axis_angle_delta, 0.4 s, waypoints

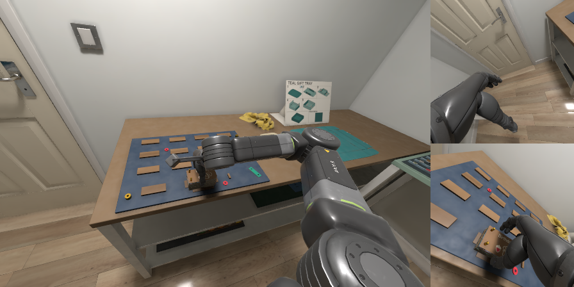R 434 -253 57, 1 -1 -100, 93 -37 1, 69, tips 14 5 125, 24 88 125, 6 89 126, -10 40 62, -21 40 56. L 404 450 289, 0 0 -100, -100 0 0, 96, tips 15 12 123, 21 -106 124, 4 -106 125, -13 -107 122, -28 -104 102. Base. Head -38 30. Camera 151 -54 470, 59 -53 -61, -60 -79 11

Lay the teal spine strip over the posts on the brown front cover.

right position: -0.1 0.0 3.8; gripper: 6.9; thumb: 0.1 0.0 0.0; index: 0.0 0.0 0.0; middle: 0.1 0.0 0.0; ring: 0.0 0.0 0.3; little: 0.0 0.0 0.2
left position: 0.0 0.0 0.0
